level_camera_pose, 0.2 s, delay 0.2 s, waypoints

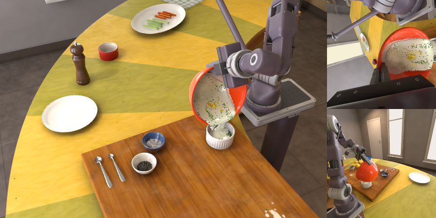R 137 579 834, -32 58 75, 23 82 -53, 4. Camera 1771, -1 66 75, 100 1 0
R534645458468558575523582447004

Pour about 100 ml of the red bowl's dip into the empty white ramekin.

R535644458467557576523582448000
